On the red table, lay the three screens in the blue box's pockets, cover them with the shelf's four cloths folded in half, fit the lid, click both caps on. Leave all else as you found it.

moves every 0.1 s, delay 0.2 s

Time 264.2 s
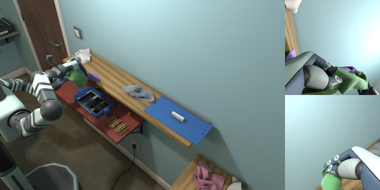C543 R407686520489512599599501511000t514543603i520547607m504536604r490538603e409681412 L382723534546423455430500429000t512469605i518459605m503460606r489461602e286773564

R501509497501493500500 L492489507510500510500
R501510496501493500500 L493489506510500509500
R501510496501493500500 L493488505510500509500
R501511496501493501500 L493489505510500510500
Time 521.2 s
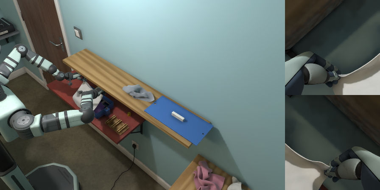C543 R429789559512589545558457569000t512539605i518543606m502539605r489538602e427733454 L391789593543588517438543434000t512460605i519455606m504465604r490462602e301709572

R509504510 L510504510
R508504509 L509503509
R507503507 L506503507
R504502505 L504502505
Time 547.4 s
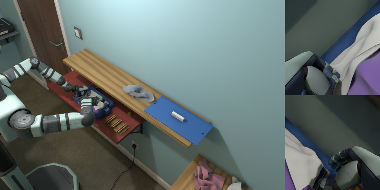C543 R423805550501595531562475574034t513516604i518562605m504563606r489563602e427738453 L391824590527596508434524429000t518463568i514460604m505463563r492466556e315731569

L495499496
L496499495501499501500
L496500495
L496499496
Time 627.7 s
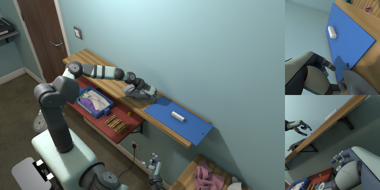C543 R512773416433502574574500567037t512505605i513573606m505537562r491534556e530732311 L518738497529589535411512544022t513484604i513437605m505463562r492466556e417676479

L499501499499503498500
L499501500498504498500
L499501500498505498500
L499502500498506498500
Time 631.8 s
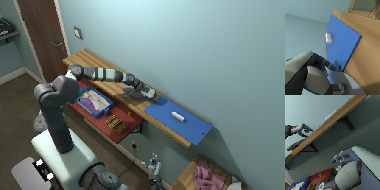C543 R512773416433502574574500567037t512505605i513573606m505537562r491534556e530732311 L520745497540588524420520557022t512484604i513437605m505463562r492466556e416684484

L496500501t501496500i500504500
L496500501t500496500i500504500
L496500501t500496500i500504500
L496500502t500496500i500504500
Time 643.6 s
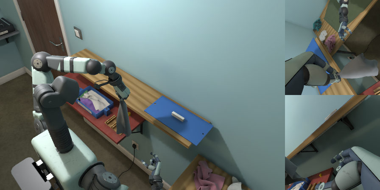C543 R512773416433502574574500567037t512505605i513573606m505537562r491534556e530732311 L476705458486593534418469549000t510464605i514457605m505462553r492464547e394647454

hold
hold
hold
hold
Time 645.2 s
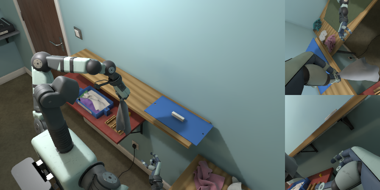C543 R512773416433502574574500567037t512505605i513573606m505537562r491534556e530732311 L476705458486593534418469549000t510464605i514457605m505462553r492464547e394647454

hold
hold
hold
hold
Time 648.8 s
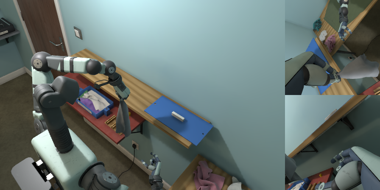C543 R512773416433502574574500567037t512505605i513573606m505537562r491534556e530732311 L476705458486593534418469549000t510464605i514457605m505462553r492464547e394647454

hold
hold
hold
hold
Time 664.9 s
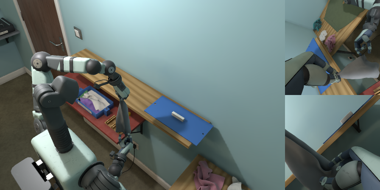C543 R479760442467489594594500533016t513519604i513559605m505537563r491534556e510774343 L476705458486593534418469549000t510464605i514457605m505462553r492464547e394647454

R495499504500502500500e488507502
R495499503e488506502
R496499503500501500500e490506500
Re492504499
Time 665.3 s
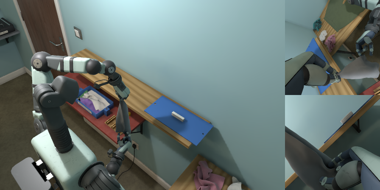C543 R477760445470489595595500530016t513519604i513559605m505537563r491534556e504777344 L476705458486593534418470549000t510464605i514457605m505462553r492464547e394647454

R499499500500501500500
R499499500
hold
R499500499
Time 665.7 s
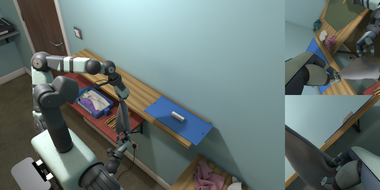C543 R476760445471489595596500529016t513519604i513559605m505537563r491534556e501779344 L476705458486593534418470549000t510464605i514457605m505462553r492464547e394647454

hold
hold
hold
hold
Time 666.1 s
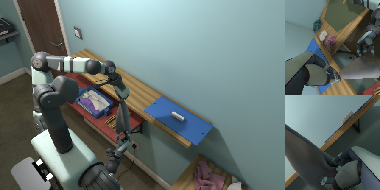C543 R476760446471489595596500529016t513519604i513559605m505537563r491534556e500780344 L476705458486593534418470549000t510464605i514457605m505462553r492464547e394647454

hold
R500499498
hold
hold
hold
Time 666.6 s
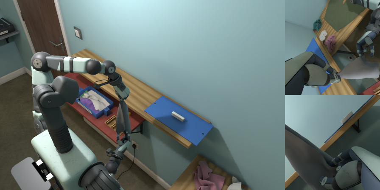C543 R476760445471489595596500529016t513519604i513559605m505537563r491534556e501779344 L476705458486593534418470549000t510464605i514457605m505462553r492464547e394647454

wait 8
Rt500501500i500499500
Rt500505500i500495500
hold
Rt500505500i500495500
Rt500504500i500495500
Rt500504500i500495500
Rt500504500i500494500
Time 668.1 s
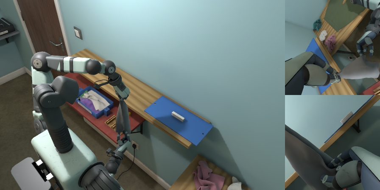C543 R476760445471489595596500529009t513524605i513554606m505537563r491534556e501779344 L476705458486593534418470549000t510464605i514457605m505462553r492464547e394647454

Rt500504500i501494500
Rt500505500i501494500
Rt500505500i501494499
Rt500505500i501494499
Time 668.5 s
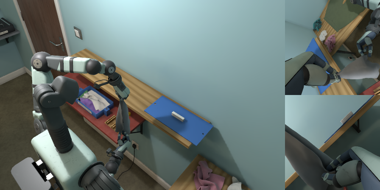C543 R476760445471489595596500529001t513528605i513548606m505537563r491534556e501779344 L476705458486593534418470549000t510464605i514457605m505462553r492464547e394647454

Rt500505500i501494498
Rt500506500
Rt500507499
Rt501513495i502489496m500500499r500500499
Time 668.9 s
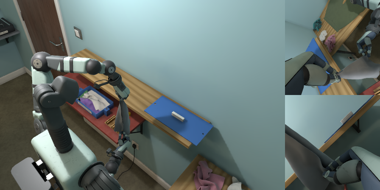C543 R476760445471489595596500529000t513532605i514544606m505537563r491534556e501779344 L476705458486593534418470549000t510464605i514457605m505462553r492464547e394647454

Rt502525488i504476488m500500497r500500497
Rt505534480i507467479
Rt504535480i506468479m500500497
R500500500m500500497r500500498
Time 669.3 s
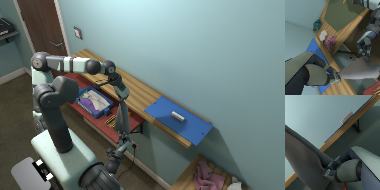C543 R476760445471489595596500529000t513533605i515543605m505537562r491534555e501779344 L476705458486593534418470549000t510464605i514457605m505462553r492464547e394647454

R500500501r500500498
R501500502m500500497r500500498
R501499502r500500498
R501499502m500500497r500500498
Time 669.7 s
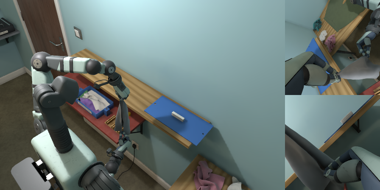C543 R477760446471489595596500529000t512535605i514542605m505537558r492534552e501779344 L476705458486593534418470549000t510464605i514457605m505462553r492464547e394647454

R500499502r500501498
R500499502m500500498r500501498
R501499501m500501498r500501498
R501500501
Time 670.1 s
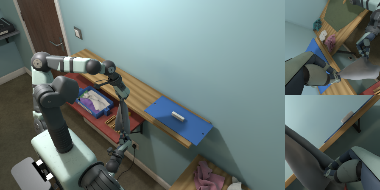C543 R477760447471489595596500529000t512535605i514542605m505537555r492534549e501779345 L476705458486593534418470549000t510464605i514457605m505462553r492464547e394647454

R500500501r500501499
hold
hold
R500500500
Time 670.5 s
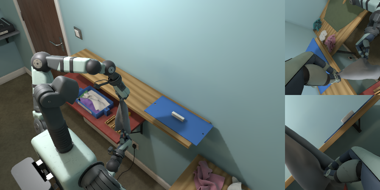C543 R478760448471489595596500529000t512535605i514542605m505538553r491535547e502779346 L476705458486593534418470549000t510464605i514457605m505462553r492464547e394647454

hold
hold
R499499499
hold
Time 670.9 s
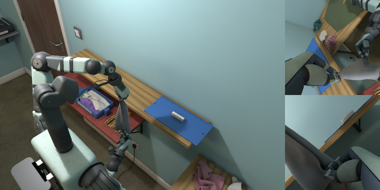C543 R478760448471489595596500529000t512535605i514542605m505538553r491536547e502779346 L476705458486593534418470549000t510464605i514457605m505462553r492464547e394647454

hold
hold
hold
hold
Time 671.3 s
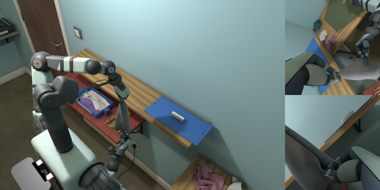C543 R478760448471489595596500529000t512535605i514542605m505538553r491536547e502779346 L476705458486593534418470549000t510464605i514457605m505462553r492464547e394647454

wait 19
B500502500
B499507500
B498514500
B497521500
B497527500
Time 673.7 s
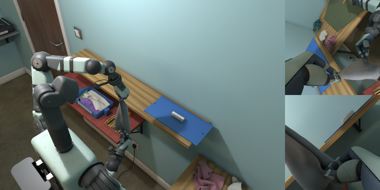C543 R478760448471489595596500529000t512535605i514542605m505538553r491536547e501779347 L475705459485593534418469549000t510464605i514457605m505462553r492464547e393647455

B496533500
B495539500
B494544500
B494549501
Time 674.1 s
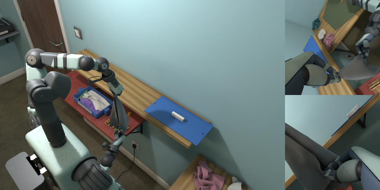C543 R468760456471489595596500529000t512535605i514542605m505538553r491536547e492779354 L466705466486593534418469549000t510464605i514457605m505462553r492464547e383647462

B494553501
B493558500
B492561500
B492563500
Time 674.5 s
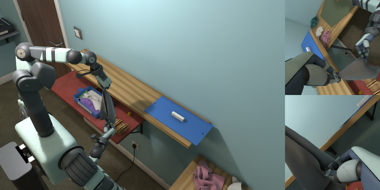C543 R451760468471489595596500529000t512535605i514542605m505538553r491536547e475779367 L449705479485593534418469549000t510464605i514457605m505462553r492464547e367647475

B492565501
B492566501
B492566500
B492567500
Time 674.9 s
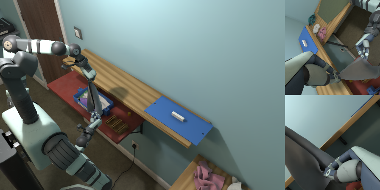C543 R429760486471489595596500529000t512535605i514542605m505538553r491536547e453779384 L426705496486593534418470549000t510464605i514457605m505462553r492464547e344647491

B492565501
B492565501
B492562500
B492560500
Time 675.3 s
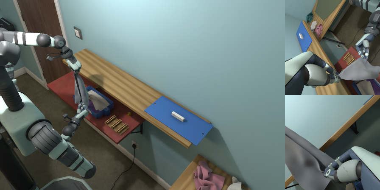C543 R405760504471489595596500529000t512535605i514542605m505538553r491536547e429779402 L403705514485593534418469549000t510464605i514457605m505462553r492464547e321647509

B493556500
B494552500
B494548500
B495542500
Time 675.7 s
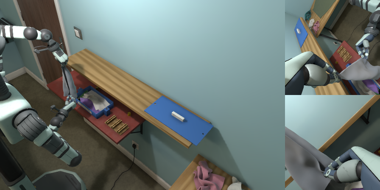C543 R383760520471489595596500529000t512535605i514542605m505538553r491536547e408779418 L381705530486593534418470549000t510464605i514457605m505462553r492464547e300647525

B495538500
B496532500
B497525501
B498519501
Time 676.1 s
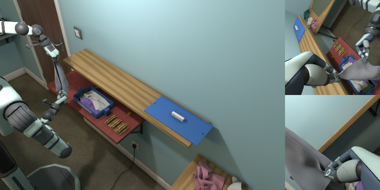C543 R368760532471489595596500529000t512535605i514542605m505538553r491536547e393779429 L366705542486593534418470549000t510464605i514457605m505462553r492464547e284647537

B498512500
B499506499
hold
hold
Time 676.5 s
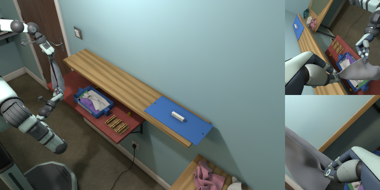C543 R361760537471489595596500530000t512535605i514542605m505538553r491536547e386779435 L358705548486593534418470549000t510464605i514457605m505462553r492464547e277647542

hold
hold
hold
hold
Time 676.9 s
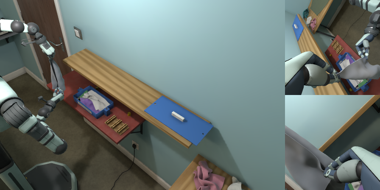C543 R361760537471489595596500529000t512535605i514542605m505538553r491536547e385779435 L359705547485593534418469549000t510464605i514457605m505462553r492464547e277647543

hold
hold
hold
hold
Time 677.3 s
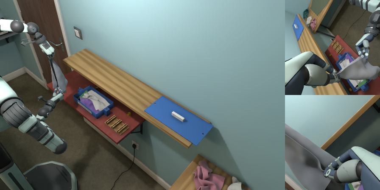C543 R361760537471489595596500529000t512535605i514542605m505538553r491536547e385779435 L358705548486593534418470549000t510464605i514457605m505462553r492464547e277647543

hold
hold
hold
hold
